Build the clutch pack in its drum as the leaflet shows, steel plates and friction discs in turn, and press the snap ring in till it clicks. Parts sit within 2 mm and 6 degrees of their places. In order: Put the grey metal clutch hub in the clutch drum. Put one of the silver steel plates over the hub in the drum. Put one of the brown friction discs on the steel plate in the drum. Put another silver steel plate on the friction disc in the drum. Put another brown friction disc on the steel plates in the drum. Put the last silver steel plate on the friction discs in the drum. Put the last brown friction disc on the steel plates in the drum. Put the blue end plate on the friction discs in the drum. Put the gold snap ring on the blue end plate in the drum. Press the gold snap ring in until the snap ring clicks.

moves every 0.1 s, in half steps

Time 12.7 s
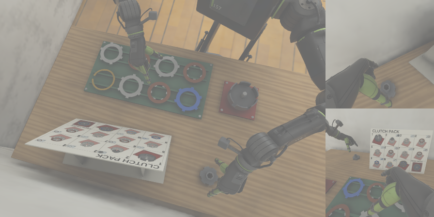C572 R489689347553582478463499407072t515488623i516606624m506544574r490540567l479539560e451683447 L542699248470595508528500596072t515512623i516395624m506456574r490460566l478461560e631659304

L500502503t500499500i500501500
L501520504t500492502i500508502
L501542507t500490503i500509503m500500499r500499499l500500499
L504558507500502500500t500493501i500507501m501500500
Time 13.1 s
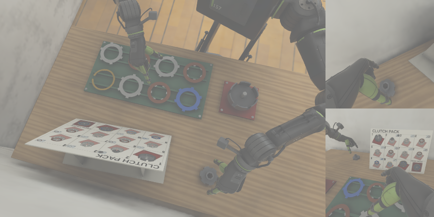C572 R489689347553582478463499407072t515488623i516606624m506544574r490540567l479539560e451683447 L542704248470595509528500596063t515506625i516401626m506456574r490460566l478461560e632661304

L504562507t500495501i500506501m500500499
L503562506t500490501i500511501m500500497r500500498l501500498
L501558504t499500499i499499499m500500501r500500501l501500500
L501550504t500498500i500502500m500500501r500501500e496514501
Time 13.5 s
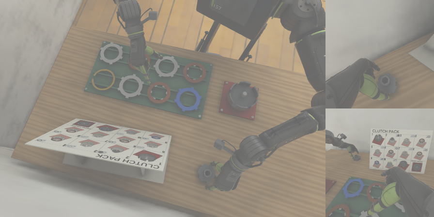C572 R489689347553582478463499407072t515488623i516606624m506544574r490540567l479539560e451683447 L542717249470595509529500596049t515497626i515410627m506456572r490460565l479461558e632667305

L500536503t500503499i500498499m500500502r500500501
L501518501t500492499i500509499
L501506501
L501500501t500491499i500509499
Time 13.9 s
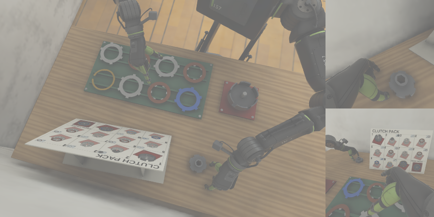C572 R489689347553582478463499407072t515488623i516606624m506544574r490540567l479539560e451683447 L543723249470595509529500596043t515494625i515415625m506456574r490460566l479461559e632668305

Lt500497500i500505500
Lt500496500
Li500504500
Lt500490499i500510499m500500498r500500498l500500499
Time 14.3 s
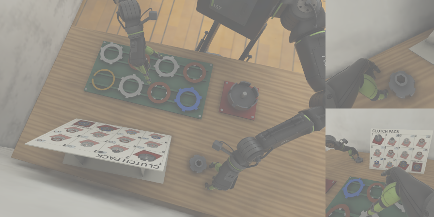C572 R489689347553582478463499407072t515488623i516606624m506544574r490540567l479539560e451683447 L543723249470595509529500596035t515488624i515420625m506456574r490460566l479461559e632668305

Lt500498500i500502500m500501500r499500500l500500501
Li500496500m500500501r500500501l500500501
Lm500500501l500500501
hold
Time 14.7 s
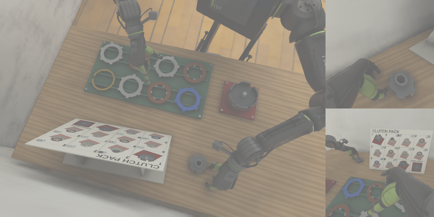C572 R489689347553582478463499407072t515488623i516606624m506544574r490540567l479539560e451683447 L543723249470595509529500596032t515486624i515421625m506457574r490460566l479461560e632668305

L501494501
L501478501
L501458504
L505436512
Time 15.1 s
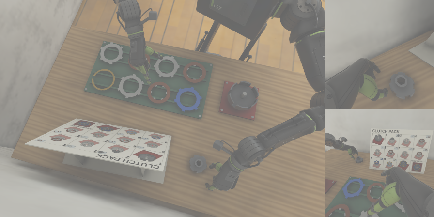C572 R489689347553582478463499407072t515488623i516606624m506544574r490540567l479539560e451683447 L543719250470595509528500596033t515486624i515420625m506456574r490460566l479461560e632667305

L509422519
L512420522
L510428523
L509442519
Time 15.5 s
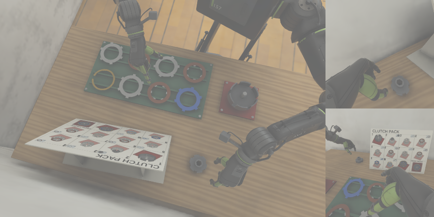C572 R489689347553582478463499407072t515488623i516606624m506544574r490540567l479539560e451683447 L545703254470595508528500596033t515486624i515420625m506456574r490460566l479461560e636662305

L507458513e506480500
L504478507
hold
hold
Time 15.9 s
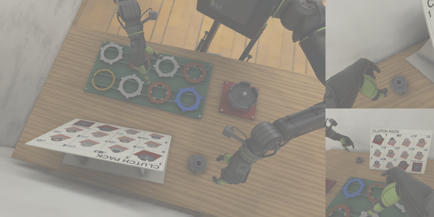C572 R489689347553582478463499407072t515488623i516606624m506544574r490540567l479539560e451683447 L545698255470595509528500596033t515486624i515420625m506456574r490460566l479461560e637659305

hold
L488510508500504500500t500506500i500495500
L477522513500506500500t500516500i500485500
L471530516500508500500
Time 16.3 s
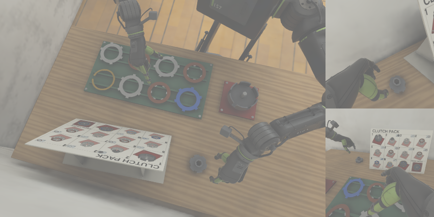C572 R489689347553582478463499407072t515488623i516606624m506544574r490540567l479539560e451683447 L543700256470595510531500595042t515492625i515414625m506456574r490460566l479461560e636660305

L468530516500508500500
L468532516500508500500i500497500
L470530517500506500500
L474528516500506500500
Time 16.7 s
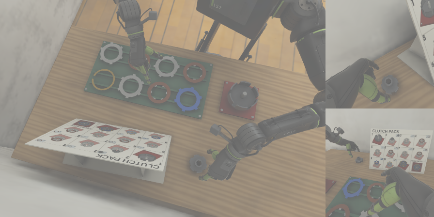C572 R489689347553582478463499407072t515488623i516606624m506544574r490540567l479539560e451683447 L536707259471595512536500593057t515502624i515404625m506456574r490460566l479461560e631663304

L477522513500506500500
L487512507
hold
hold
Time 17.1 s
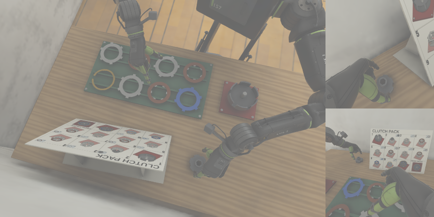C572 R489689347553582478463499407072t515488623i516606624m506544574r490540567l479539560e451683447 L533711261472595512538499592057t515502624i515404625m506456574r490460566l479461560e629665304

hold
hold
L501514501
L501532501
L501540501e494512500
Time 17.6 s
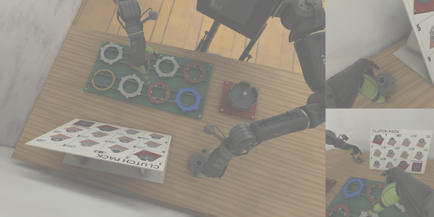C572 R489689347553582478463499407072t515488623i516606624m506544574r490540567l479539560e451683447 L533716261472595513538499592057t515502624i515404625m506456574r490460566l479461560e629667304

L501536501e497508500
L501532501
L501526501t500494500i500507500
L501514501t500488500i500513500
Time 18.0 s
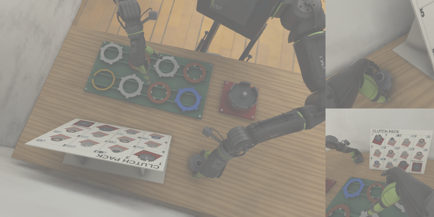C572 R489689347553582478463499407072t515488623i516606624m506544574r490540567l479539560e451683447 L533722261471595512538500592055t515501624i515406625m506456573r490460566l479461560e628669304

L500506503t500488500i500513500
Lt500497500i500501500
Lt500495500i500505500r500500499l500500499
Lt500488500i501512500m500500497r500500497l500500497
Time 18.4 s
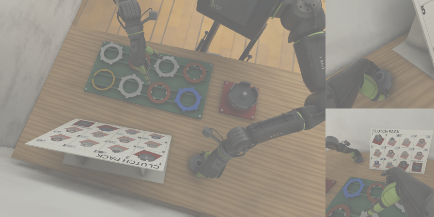C572 R489689347553582478463499407072t515488623i516606624m506544574r490540567l479539560e451683447 L533723261471595512538499592040t515491624i515417625m506456573r490460566l479461559e628669304

Lt501480498i502520498l501500497
Lm500500497r500500497
Lt500480497i501519497m500500497r500500497l501499497
Lm500500497
